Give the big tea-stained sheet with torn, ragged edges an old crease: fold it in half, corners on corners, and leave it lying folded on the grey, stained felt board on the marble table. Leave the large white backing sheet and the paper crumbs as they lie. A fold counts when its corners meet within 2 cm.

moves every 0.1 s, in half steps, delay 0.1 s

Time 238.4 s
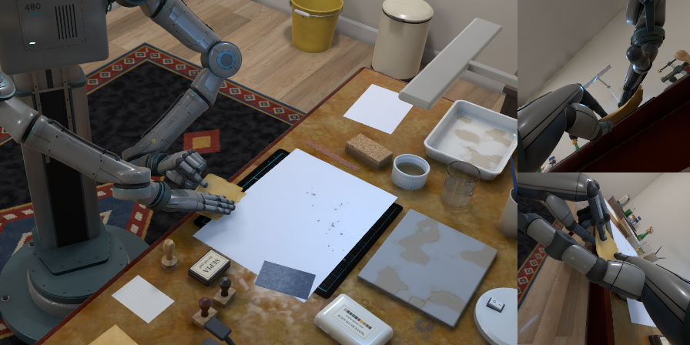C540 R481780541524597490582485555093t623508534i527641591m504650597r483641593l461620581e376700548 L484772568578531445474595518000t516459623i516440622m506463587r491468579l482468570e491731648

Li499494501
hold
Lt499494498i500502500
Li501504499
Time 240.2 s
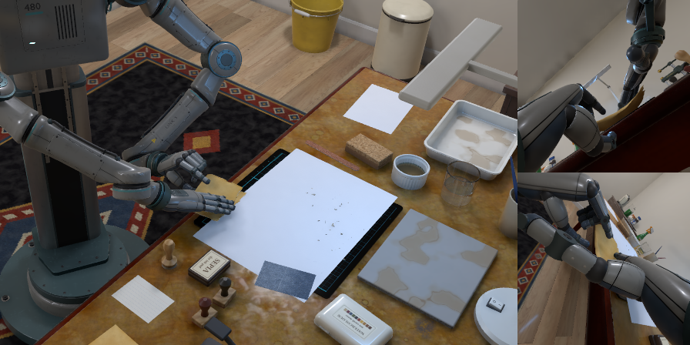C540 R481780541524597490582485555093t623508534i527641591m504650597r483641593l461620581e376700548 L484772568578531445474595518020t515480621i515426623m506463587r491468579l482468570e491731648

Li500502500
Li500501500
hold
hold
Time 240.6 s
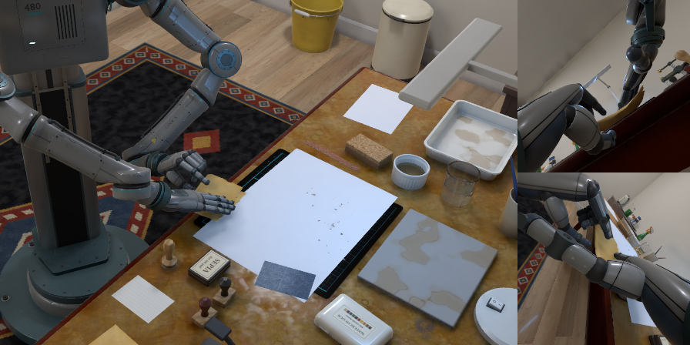C540 R481780541524597490582485555093t623508534i527641591m504650597r483641593l461620581e376700548 L484772568578531445474595518016t515477622i515428623m506464587r491468579l482468570e491731648

L502500504
L507500511
L510500516
L510500519e502496523
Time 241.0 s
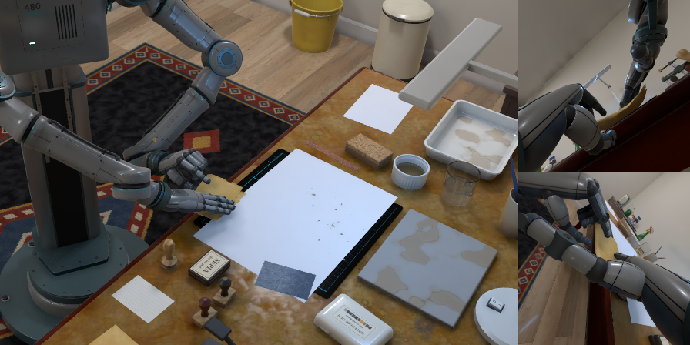C540 R481780541524597490582485555093t623508534i527641591m504650597r483641593l461620581e376700548 L485772569578531445474595518015t515477622i515429623m506463587r491468579l482468570e491730649

L510500519e501496524
L510500519
L507500514
L503500505
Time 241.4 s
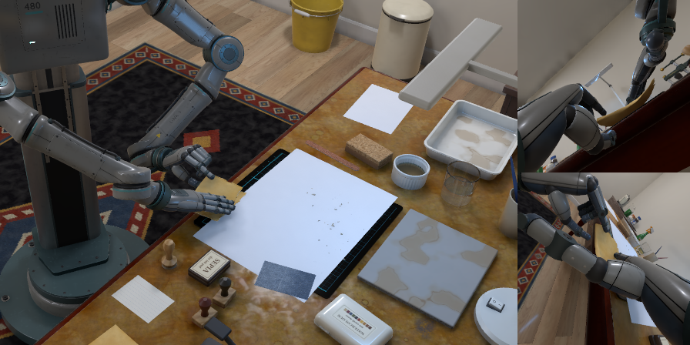C540 R481780541524597490582485555093t623508534i527641591m504650597r483641593l461620581e376700548 L487772573577531445474595518015t515477622i515429623m506463587r491468579l482468570e492729653

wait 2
L499498502t500496500i500506499
L499496502
Lt500496500i500505500
L500500500t500496500i500501500
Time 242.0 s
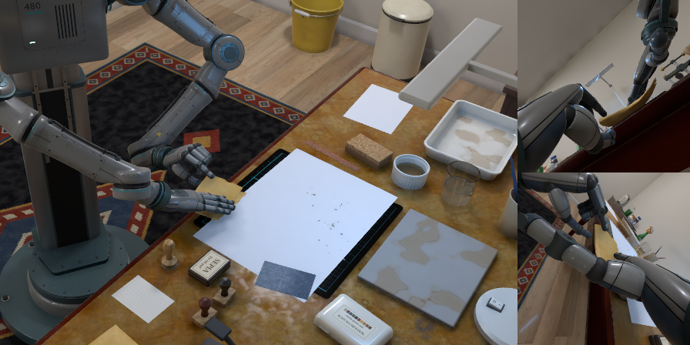C540 R481780541524597490582485555093t623508534i527641591m504650597r483641593l461620581e376700548 L487771574578531445474595518011t515474622i515433622m506464587r491468579l482468570e493729654

Lt500496500
Lt500496500i500503500
Lt500496500i501505499
Lt500496500
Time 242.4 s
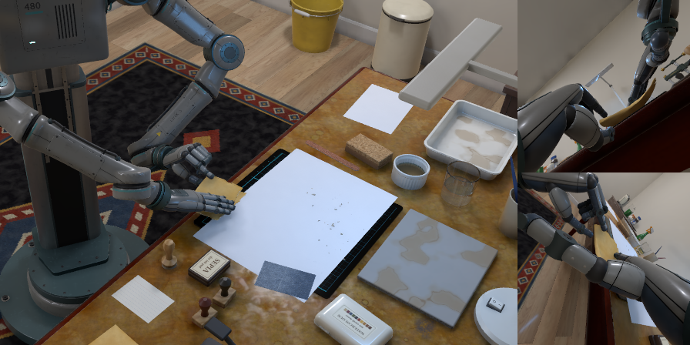C540 R481780541524597490582485555093t623508534i527641591m504650597r483641593l461620581e376700548 L487771574578531445474595518006t515470622i515435623m506464586r491468579l482468570e493729654

Lt500496500i501504499
Lt500496500i500497500
Lt500496500i499496501
Lt500496500i499495501
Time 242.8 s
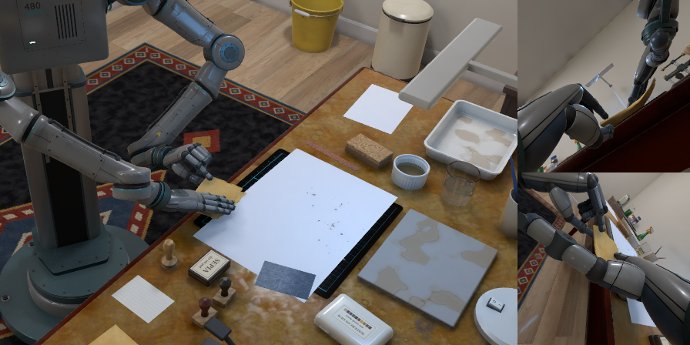C540 R481780541524597490582485555093t623508534i527641591m504650597r483641593l461620581e376700548 L487771574578531445474595518000t515465622i516439622m506464586r491468579l482468570e493729654

Lt500496500
Lt500496500i500502500
Lt500496500i501504499
Lt500496500i501505499
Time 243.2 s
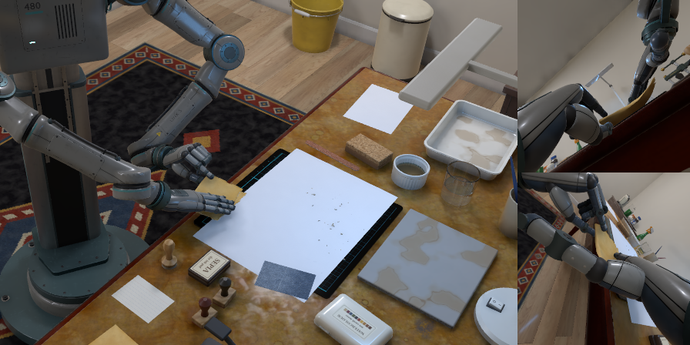C540 R481780541524597490582485555093t623508534i527641591m504650597r483641593l461620581e376700548 L487771574578531445474595518000t515461622i515436623m506463587r491468579l482468570e493729654

Lt499496500i500502500
Lt499495500i499497501
Li499497500
Lt500494499i501503499
Lt499493499i500502500
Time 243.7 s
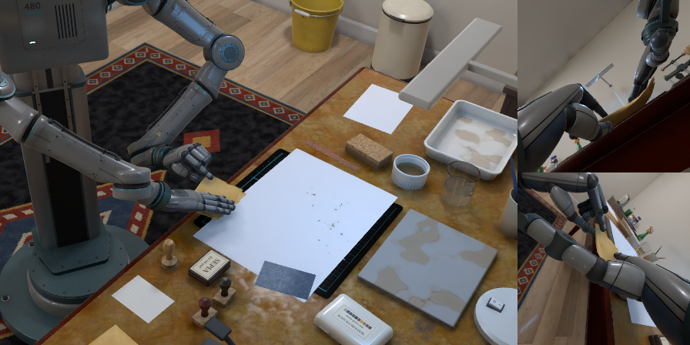C540 R481780541524597490582485555093t623508534i527641591m504650597r483641593l461620581e376700548 L487771574578531445474595518000t515459623i516436622m506463587r491468579l482468570e493729654

Lt500493499i500498501
hold
Li500501500
Li500504499
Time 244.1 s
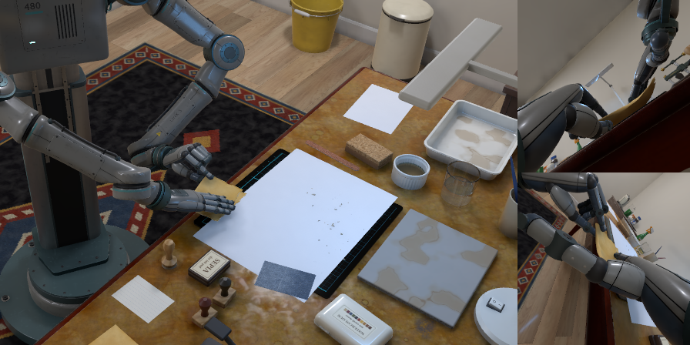C540 R481780541524597490582485555093t623508534i527641591m504650597r483641593l461620581e376700548 L487771574578531445474595518000t516457624i516435623m506462588r491468579l482468570e493729654

Li500505499
hold
Li499498500
Lt498496498
hold
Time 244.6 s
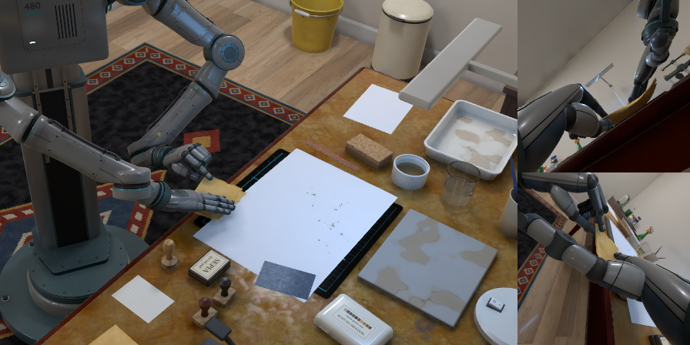C540 R481780541524597490582485555093t623508534i527641591m504650597r483641593l461620581e376700548 L487771574578531445474595518000t517456624i516439622m506462588r491468579l482468570e493729654

Li499497500
hold
Lt500486493i501506499m501502498r500501497l500500499
Lt502473484i504522493m501502496r501501496l501501497
Lt504463474i506534485l501501496
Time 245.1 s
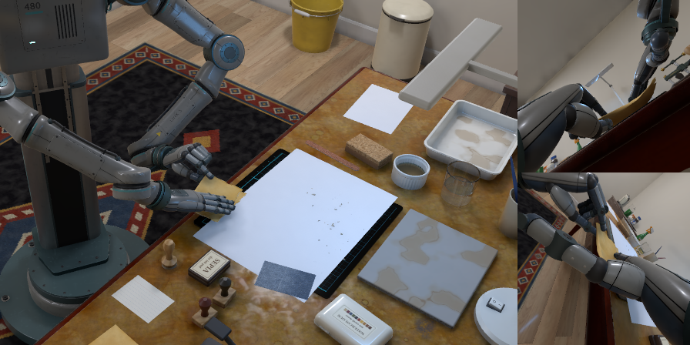C540 R481780541524597490582485555093t623508534i527641591m504650597r483641593l461620581e376700548 L487771574578531445474595518000t517454622i516436622m506462587r491468579l482468570e493729654

Lt504466476m500502496r500501496l502501496
Lm500502496r500501496l502501496
Lm500502496r500501496l501500496
Lm501502496r500501496l501501496
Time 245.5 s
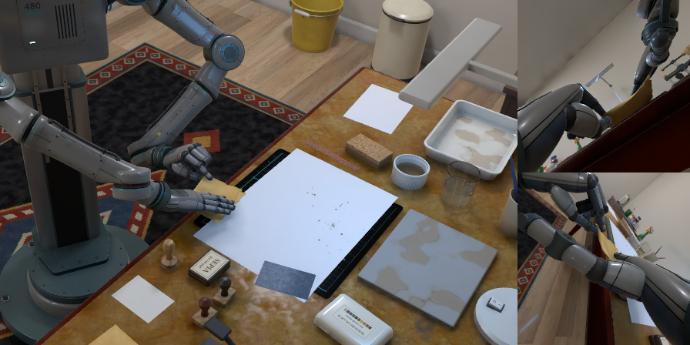C540 R481780541524597490582485555093t623508534i527641591m504650597r483641593l461620581e376700548 L487771574578531445474595518000t518452621i517439622m506462586r491470574l483469565e493729654

Lm501502496r500501496l501501496
Lr500501496l500500497
Lm500502496r500501496l500500498
Lm500501497
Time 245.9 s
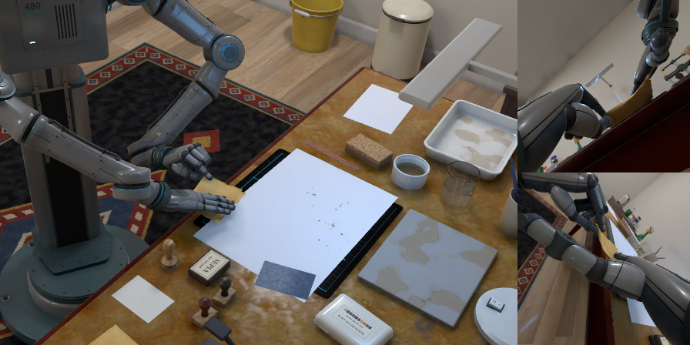C540 R481780541524597490582485555093t623508534i527641591m504650597r483641593l461620581e376700548 L487771574578531445474595518000t518451621i517439622m506463585r492471570l484470559e493729654

Lt502475483i504525490r500500499l500500502
Lt499499496i501508498m500501500r500499503l500499505
Lt497520500i499493501m500501502r499498509l499498510
Lt497524501i499489502m500501503l499499507
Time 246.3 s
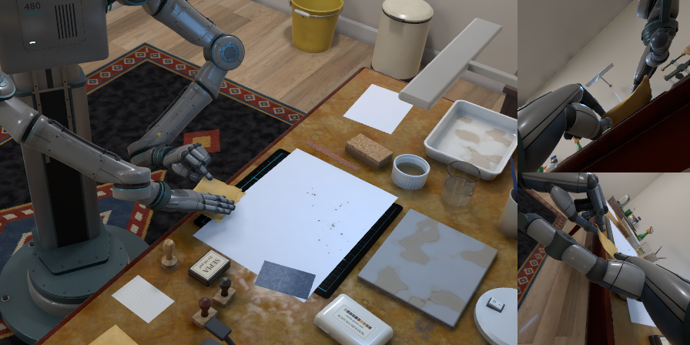C540 R481780541524597490582485555093t623508534i527641591m505650597r483641593l461620581e376700548 L487771574578531445474595518000t518454621i516441621m506463584r492471571l483470561e493729654

Lt496526501i498485502m500500502r500498506
Lt499512501i499493501r500499502l500499502
Lt500503500l500499504
hold
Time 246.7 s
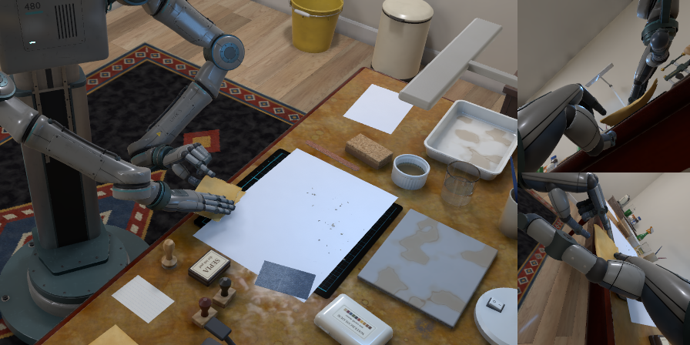C540 R481780541524597490582485555093t623508534i527641591m504650597r483641593l461620581e376700548 L487771574578531445474595518017t515478622i515428623m506464587r491469578l482468568e493729654

hold
hold
L492500491
L482500480
L479500472
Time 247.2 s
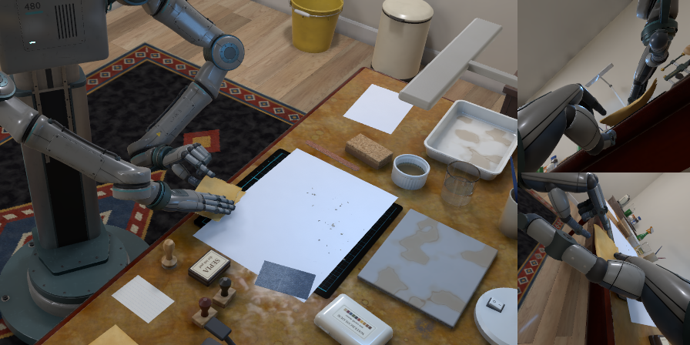C540 R481780541524597490582485555093t623508534i527641591m504650597r483641593l461620581e376700548 L486771573577531445474595518016t515477622i515428623m506464587r491469579l482468570e492729654

L481500469
L484500466
L487500466
L487502466
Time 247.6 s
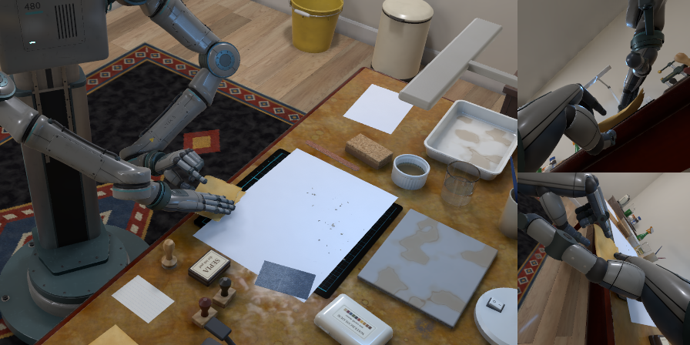C540 R481780541524597490582485555093t623508534i527641591m504650597r483641593l461620581e376700548 L482771567578531445475595518015t515476622i515428623m506464587r491469579l482468570e489732649

L488502467
L492500478
L496500492
hold
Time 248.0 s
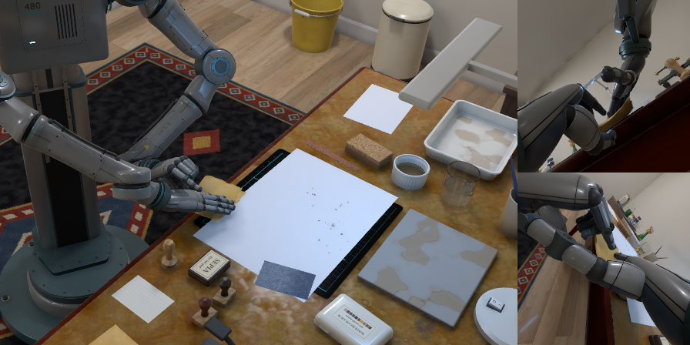C540 R481780541524597490582485555093t623508534i527641591m504650597r483641593l461620581e376700548 L480771560578531445475595518015t515476622i515428623m506464587r491469579l482468570e487734644

hold
R500498500
R500492500
R501486498
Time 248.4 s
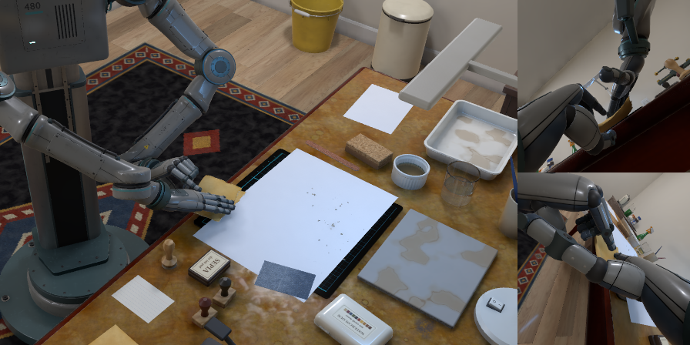C540 R481780541523597490583485555093t623508534i527641592m504650597r483641593l461620581e376700548 L480771560578531445474595518015t515476622i515428623m506464587r491469579l482468570e487734644

R500476500
R494454495
R484434485500498500500
R466438469500494500500
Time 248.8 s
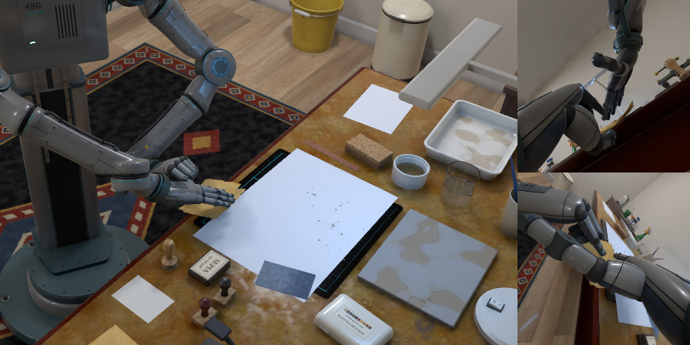C540 R480772540523597490583486555093t623508534i527641592m505650597r483641593l461620581e374695546 L480771560578531445474595518015t515476622i515428623m506464587r491469579l482468570e487734644

R450452457502492501500
R441468449502494501500
R435480447500494500500
R431486449
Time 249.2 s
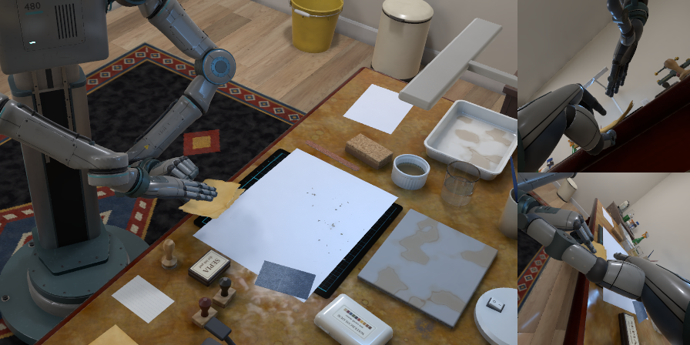C540 R469763530523597491580486558093t623508534i527641592m505650597r483641593l461620581e365688541 L480771560578531445474595518015t515476622i515428623m506464587r491469579l482468570e487734644

R427490450e435502485
R426492452
R430496456
R459498474
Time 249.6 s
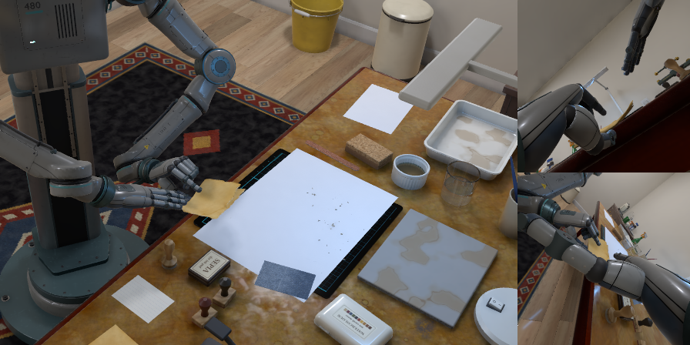C540 R453761520524597491579486559093t623508534i527641592m505650597r483641593l461620581e351688538 L480771560578531445475595518015t515476622i515428623m506464587r491469579l482468570e487734644

R486500491
hold
hold
hold
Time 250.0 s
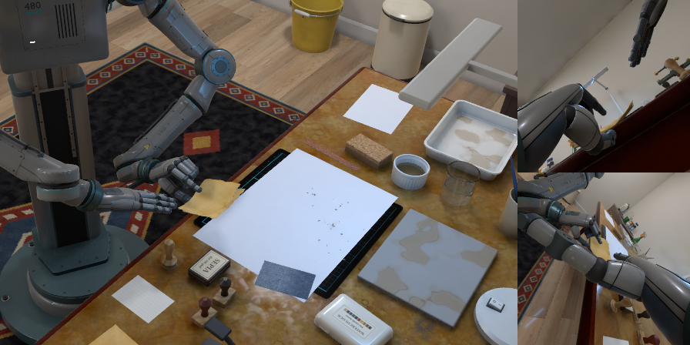C540 R450761518523597492579486559093t623508534i527641592m505650597r483641593l461620581e347688537 L480771560578531445474595518015t515476622i515428623m506464587r491469579l482468570e487734644

L504500498
L507502498
L510502498
L508502496
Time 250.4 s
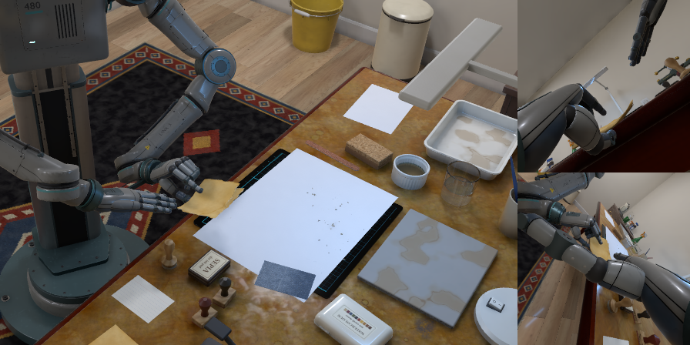C540 R449761518523597492579486559093t623508534i527641592m505650597r483641593l461620581e347688537 L481772560578531445474595518015t515476622i515428623m506464587r491469579l482468570e487734644

hold
hold
L500500500
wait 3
Lt500495500i501509499
hold
hold
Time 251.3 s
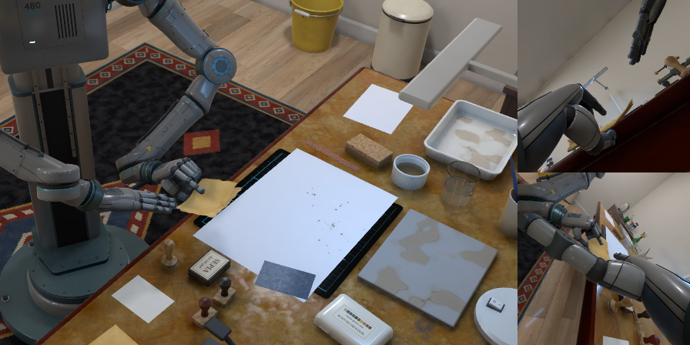C540 R449761518523597492579486559093t623508534i527641592m505650597r483641593l461620581e347688537 L482772559578531445474595518014t515476622i515430623m506464587r491469579l482468570e488733643

Lt500496500i500502500
Lt500497500
Lt500497500
Lt500496500i500503499
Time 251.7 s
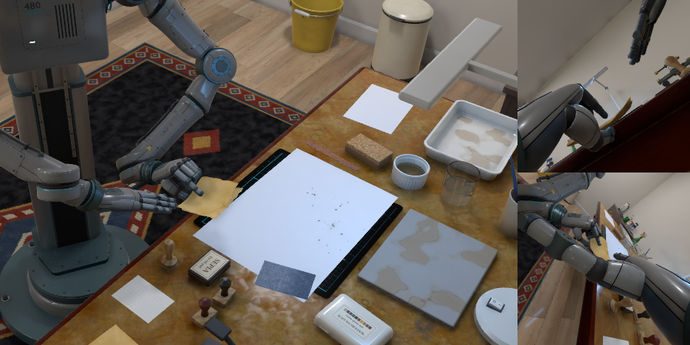C540 R449761518523597492579486559093t623508534i527641592m505650597r483641593l461620581e347688537 L482772559578531445474595518005t515470622i516436622m506464587r491469579l482468570e488733643

Lt500496500i501504499
Lt500496500
Lt500496500i500497501
Lt500496500i499495501
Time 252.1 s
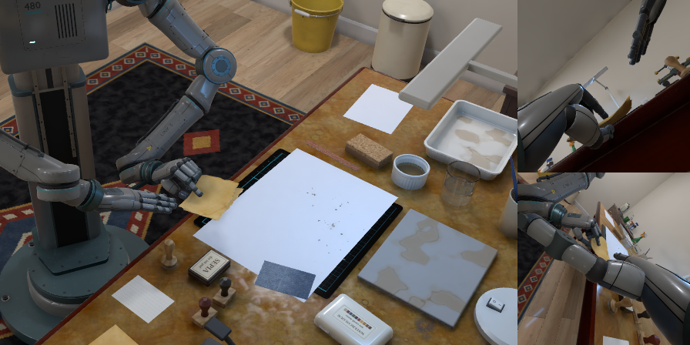C540 R449761518523597492579486559093t623508534i527641592m505650597r483641593l461620581e347688537 L482772559578531445474595518000t515466622i517440622m506464587r491469579l482468570e488733643

Li499496501
Lt500496500i500502500
Lt499496500i500504499
Li500505499
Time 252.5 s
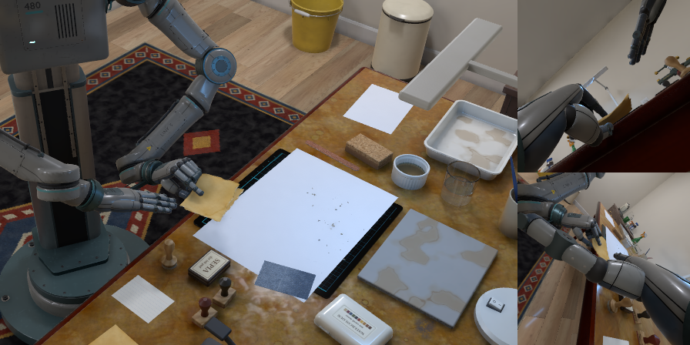C540 R449761518523597492579486559093t623508534i527641592m505650597r483641593l461620581e347688537 L482772559578531445474595518000t516462622i516436623m506464587r491469579l482468570e488733643

Lt499496500
Lt500496500i500497501
Lt500496500
Lt500495499i500499500
